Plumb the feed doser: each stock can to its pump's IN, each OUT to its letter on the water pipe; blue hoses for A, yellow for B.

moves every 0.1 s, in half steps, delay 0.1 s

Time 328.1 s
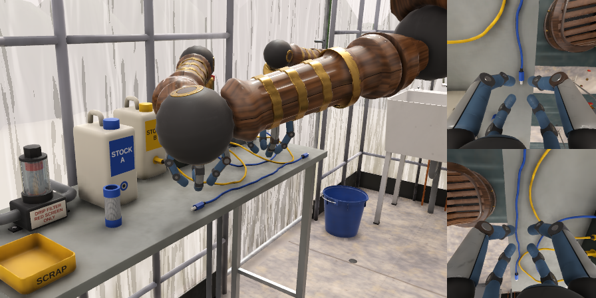C517 R534593563495600504485496599044t500468678i532500679m500531678r468500679e612534633 L485596499500600501599500513043t500532679i532500679m500469678r468500678e491535395

R508514503e501508498
hold
L503498500
hold
hold
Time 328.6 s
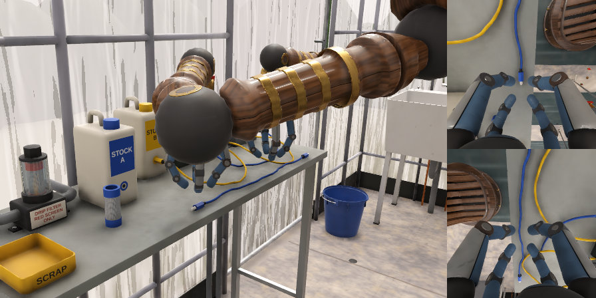C517 R536596564500600501486499599044t500468678i532500679m500531678r468500679e613536632 L485596499500600500599500512043t500532679i532500679m500469678r468500678e490535395

L502520501
L502542501e504520501
L500550500e506524502
L500548500e506524502
L503542500e506522502
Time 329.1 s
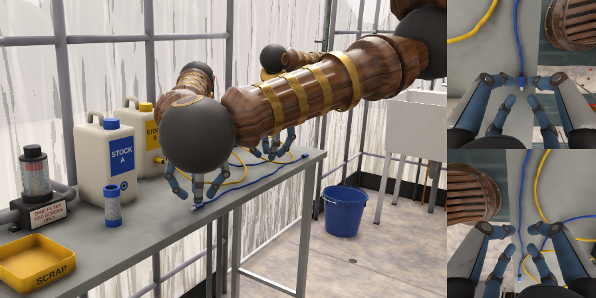C517 R536596564500600501486499599044t500468678i532500679m500531678r468500679e613536632 L484605499500600500599500512043t500532679i532500679m500469678r468500678e491538395

L503532500
L502516501
hold
hold
L503498500
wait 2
Lt500496500i495500500m500504500r504500500
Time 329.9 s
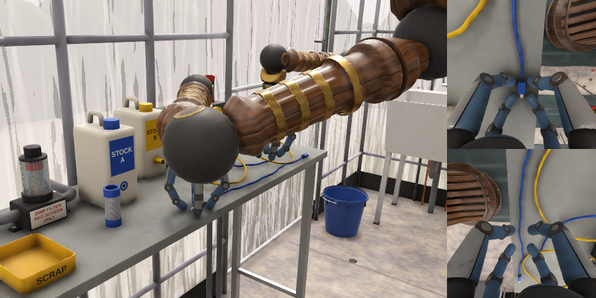C517 R536596564500600501486499599044t500468678i532500679m500531678r468500679e613536632 L484611499500600500599500512043t500532679i531500679m500469678r468500678e493542395

hold
Lt500495500i495500500m500504500r504500500
Lt500496500i495500500m500504500r504500500
Lt500496500i495500500m500504500r504500500
Lt500496500i495500500m500504500r504500500
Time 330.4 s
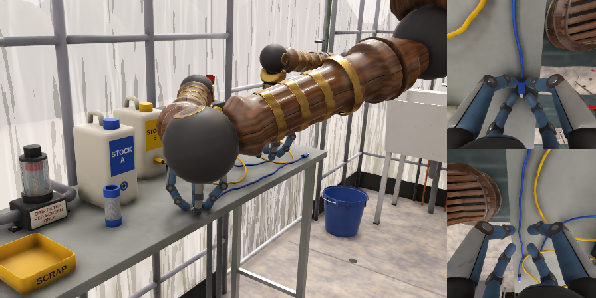C517 R536596564500600501486499599044t500468678i532500679m500531678r468500679e613536632 L484611499500600500599500512032t500525679i525500679m500474679r474500679e493542395

Lt500496500i495500500m500505500r505500500
Lt500495500i495500500m500505500r505500500
Lt500501500i500500499m500505500r505500500
Lm500505500r505500500
Li501501499m500505500r505500500
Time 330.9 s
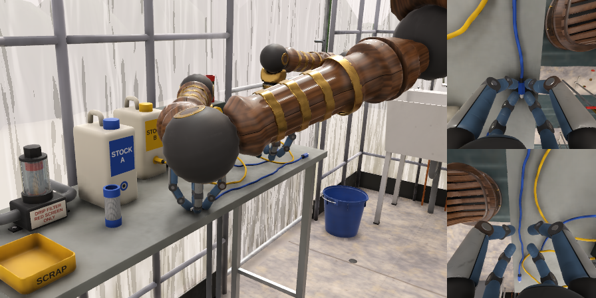C517 R536596564500600501486499599044t500468678i532500679m500531678r468500679e613536632 L484611499500600500599500512023t500523679i522499679m500480679r480500679e493542395

Lt500495498i494501497m500504497r505500497
Lt500487494i483500492m500515491r515500491
Lt500481490i474500485m499524484r524500484
Lt500481489i472501483m499526483r525499483
Li476506485m497523485r521496486
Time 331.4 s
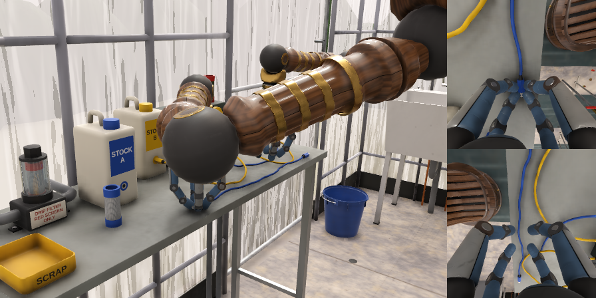C517 R536596564500600501486499599044t500468678i532500679m500531678r468500679e613536632 L484611499500600500599500512011t500518677i516495676m502487676r488504675e493542395

Lt500485491i478509486m496521486r518493488
Li478510486r518492488
Lr518491488
Li477511486m496520486r518490488
hold
Li477512486r518489488
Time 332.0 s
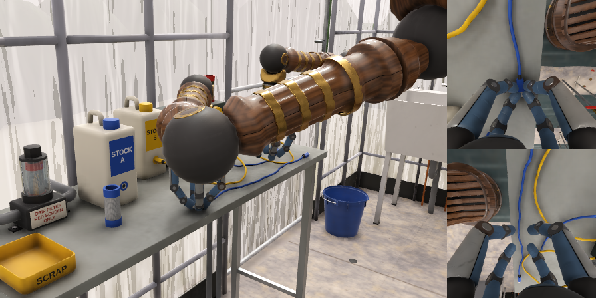C517 R536596564500600501486499599044t500468678i532500679m500531678r468500679e613536632 L484611499500600500599500512010t500518677i516495676m502488676r488504675e493542395

L499488494i477513485r518488488
L493472487t500489494i484514490m495513492r511487493
L478470470i485515491m495512493r510487494
L462482448t500490494r510486494e515482458
L451494433500502500500i484515490m494513492e521482448
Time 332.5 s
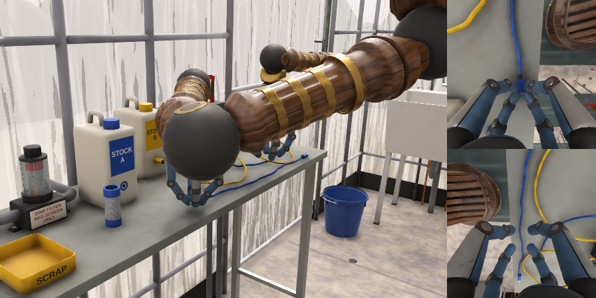C517 R536596564500600501486499599044t500468678i532500679m500531678r468500679e613536632 L482607496500600500599500512011t500518677i517495676m502487676r488503675e493540392

L447498428e524486450
L447498428t500488493i482516489m493514491r511487492e524488453
L447498431t500486492i479517486m493517489r514485490e523488457
L447498431t500489494i483515490m493513492r510487493e522488462
L447496431e523490464
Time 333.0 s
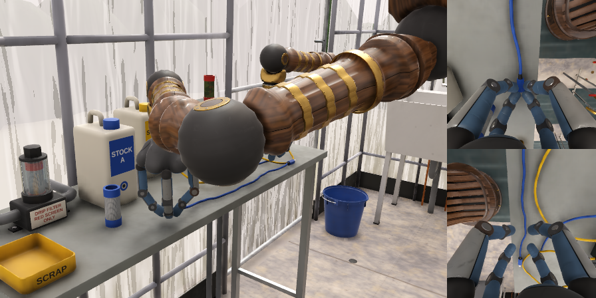C517 R536596564500600501486499599044t500468678i532500679m500531678r468500679e613536633 L467607476500600500599500511011t500518677i517495676m502487676r488503675e500536377

L447498431e520488468
L447498431
L448500436m492512492
L449502445
L460510461
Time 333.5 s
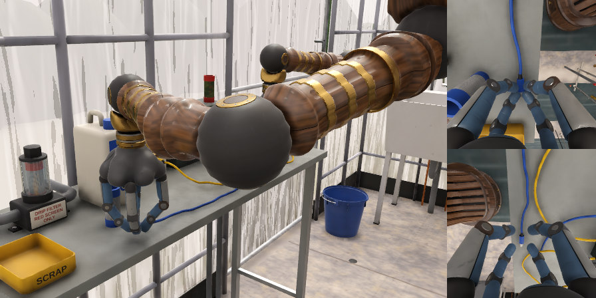C517 R536596564500600501486499599044t500468678i532500679m500531678r468500679e613536633 L452607457501600500599499511011t500518677i517495677m502487676r488503675e507533368

L476518476e500500500
L490518487499502502500m491512493
L497508495
Lt501489493
Lt501489493
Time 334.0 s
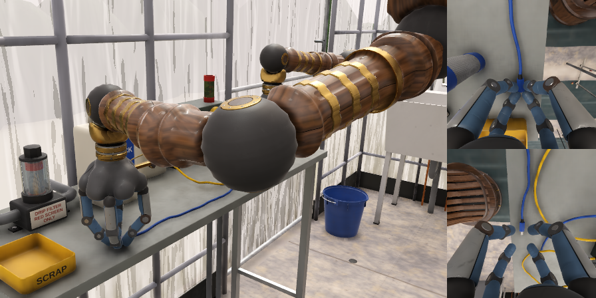C517 R536596564500600501486499599044t500468678i532500679m500531678r468500679e614536633 L445611451500600500600500510011t500518677i517495677m502487676r488503675e508533367

hold
hold
Li483515489m490513492
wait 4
Lm489512492
hold
hold
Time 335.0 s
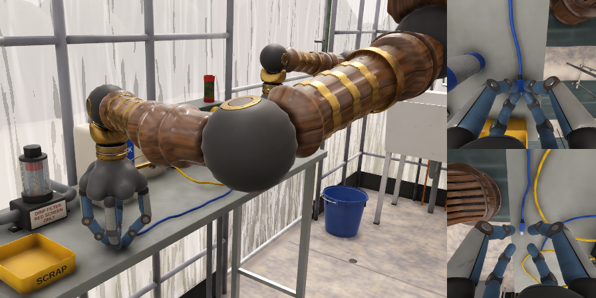C517 R536596564500600501486499599044t500468678i532500679m500531678r468500679e614536633 L445611451500600500600500510011t500518676i517495677m502487676r488502675e508533367

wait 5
Lt501491495i487507492m496509495r508496495
Lt500497499i496504498m497503499r503497499
Lt500501500i501500500m500499500r499500500
Lt500501500m500499500r498499500
Lt500502500i501501500m499498500r498499500
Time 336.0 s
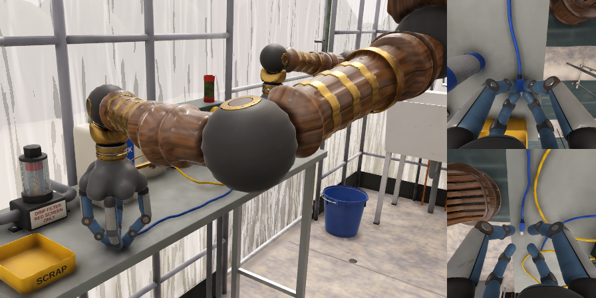C517 R536596564500600501486499599044t500468678i532500679m500531678r468500679e614536633 L445611451500600500600500510013t500518677i518494677m503486677r487504676e508533367

Lt500502499i502501499m499498499r497499500
Lt500506500i506502500m499492500r491498501
Lt500513501i512505501m498485501r484497502
Lt500511502m498487503r486498503
Lt500505501i507503501m499491502
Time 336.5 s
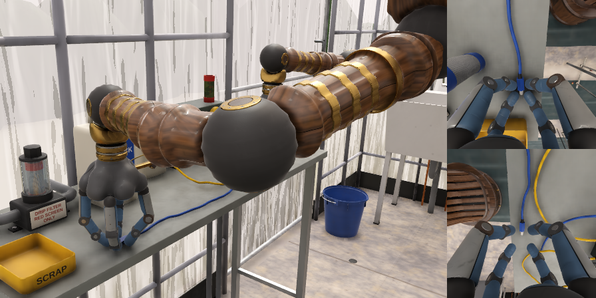C517 R536596564500600501486499599044t500468678i532500679m500531678r468500679e614536633 L445611451500600500600500510029t500527677i525496677m501478676r478502676e508533367

Lt500500501i503501501r496499501
Li501501501r498499501
hold
hold
L503494500
L504484498
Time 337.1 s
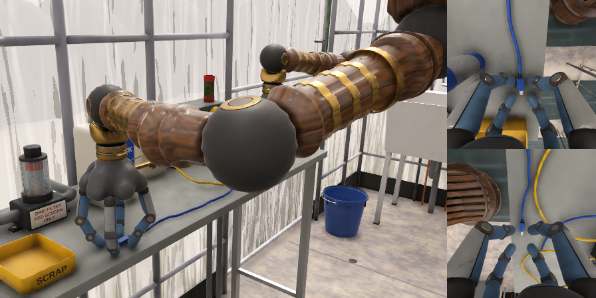C517 R536596564500600501486499599044t500468678i532500679m500531678r468500679e614536633 L445611451500600500600500510043t500531679i532500679m500469678r468500679e508533367

L504470498
L506458499
L506448499
L507444498
L507446501502500501500e497474498
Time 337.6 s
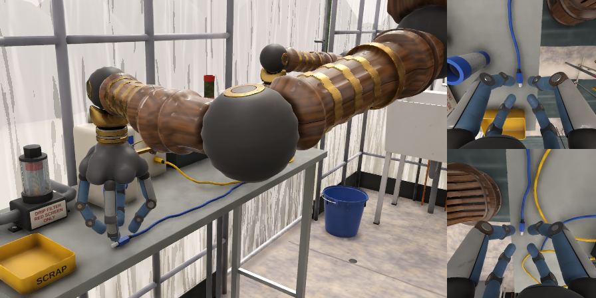C517 R536596564500600501486499599044t500468678i532500679m500531678r468500679e614536633 L446601451500600500600500510043t500531679i532500679m500469678r468500679e508530366

L519456512505506504500e501482496
L533466526508514509500e509494489
L545482540510522513500e514508485
L550494552515528514500e518526486
L554502560519530515500e521536489
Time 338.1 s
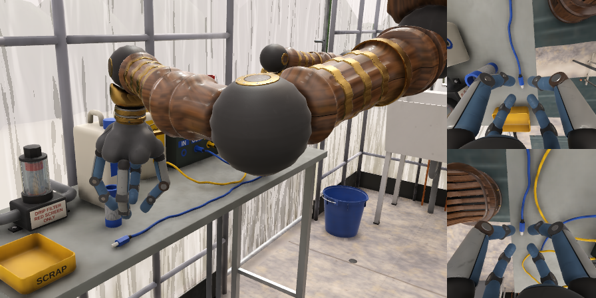C517 R536596564500600501486499599044t500468678i532500679m500531678r468500679e614536633 L453592457492599507600508498043t500531679i532500679m500469678r468500679e510527363

L553506562520530513500e521538489
L552508561520530513500
L550508562521528512500
L550506562523528510500
L552506564523530510500e521546499
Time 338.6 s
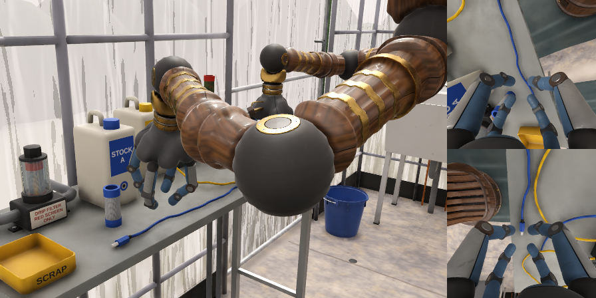C517 R536596564500600501486499599044t500468678i532500679m500531678r468500679e613536633 L466594475485595528594523473043t500531679i532500679m500469678r468500679e516537360

L551506565524530509500e520544500
L549502564524528509500
L549500564525528507500
L548498565526528505500
L546496564526528503500
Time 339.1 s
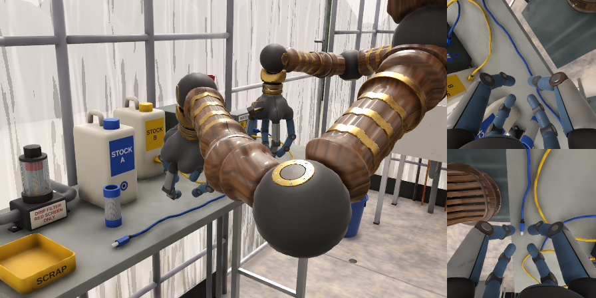C517 R536596564500600501486499599044t500468678i532500679m500531678r468500679e613536633 L479595494489585552581538456043t500531679i532500679m500469678r468500679e522550360

L545494563524528501500e506538518
L546494561524530501500e502532520
L546492559524530501500
L544490555524530499500
L545490553524530496500
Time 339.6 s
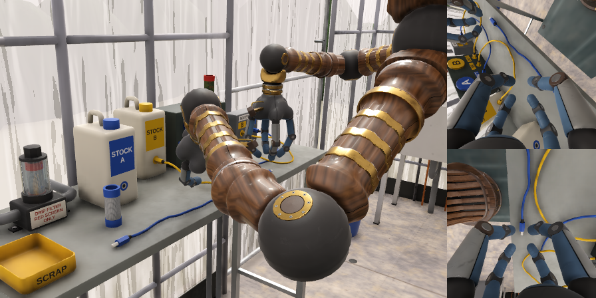C517 R536596564500600501486499599044t500468678i532500679m500531678r468500679e613536632 L491593511505571571567550445043t500531679i532500679m500469678r468500679e525561365

L543490552524530496500
L543490549522530494500
L543490546521530493500
L542490543521528493500e488532544
L538494540518526494500
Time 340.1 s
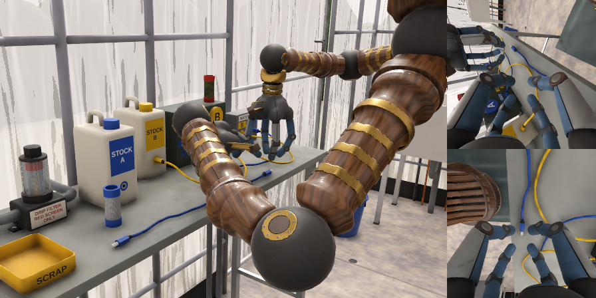C517 R536596564500600501486499599044t500468678i532500679m500531678r468500679e613536632 L503591525529554579553559439043t500531679i532500679m500469678r468500679e523571374

L534498534515522494500
L531506529511518496500
L527512524508512496500
L515508514504506498500
hold
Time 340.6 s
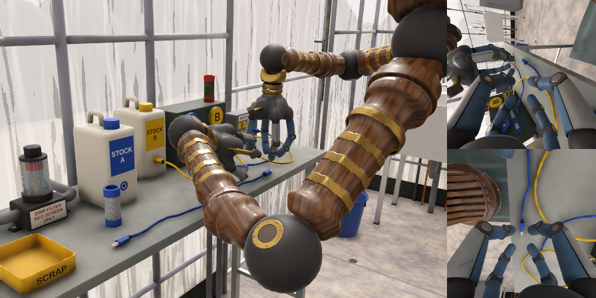C517 R536596564500600501486499599044t500468678i532500679m500531678r468500679e613536632 L511592534545544578546564438043t500531679i532500679m500469678r468500679e522578384

L503498500
hold
R503502502
R505520504500502500500
R503540505
R503550505499504502500
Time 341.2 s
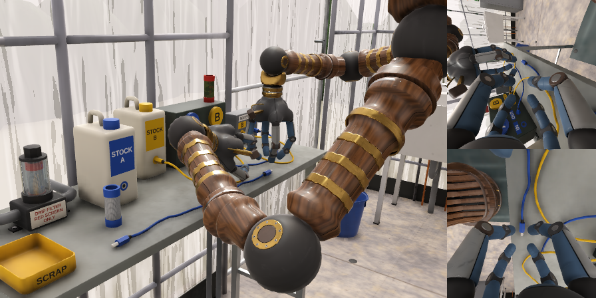C517 R536599564500600501487499599044t500468678i532500679m500531678r468500679e614537632 L511592534545544578545564438043t500531679i532500679m500469678r468500679e522579385

R505550504
R505542504e507516498
R504532501500500500500e502510497
R503516500
hold
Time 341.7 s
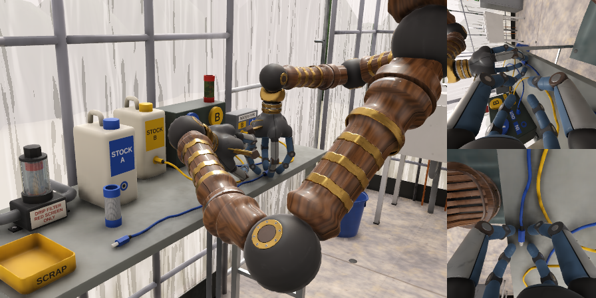C517 R536611565500600500488500599044t500468678i532500679m500531678r468500679e616543632 L511592534545544578545564438043t500531679i532500679m500469678r468500679e522579385

Rr501500500
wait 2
Rt500504500i495500500m500496500r505500500 Li499500500r501500500
Lt500495498i492500497m500507498r509500497
Rt500504500i495500500m500496500r505500500 Lt500498500i498500500m500501501r502500500
Rt500504501i495500500m500496501r505500500 Lt500497499i495500498m500504498r505500498
Rt500504501i495500500m500496501r505500500 Lt500490496i486500494m500514494r514500494
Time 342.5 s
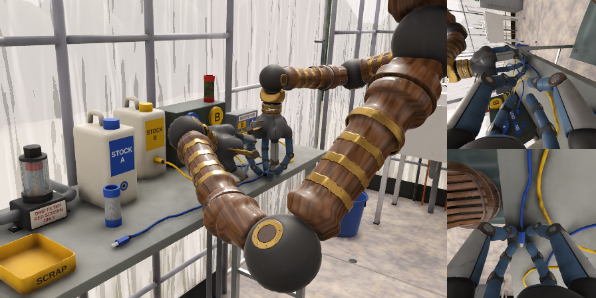C517 R536611565500600500488500599036t500472678i527500679m500528678r473500679e617544631 L511592534545544578545564438037t500528678i527500677m500472678r473500678e522578385

Rt500505500i494500500m500495500r505500500 Lt500499500i499500500m500502500r502500500
Rt500506500i494500500m500494500r506500500 Lt500496499i495500498m500506498r506500498
Rt500504500i499500500m500494500r506500500 Lt500506503i509500504m500492504r491500504
Rt500500499i500500499m500494499r506500499 Lr492500503
Rm500493499r501500499
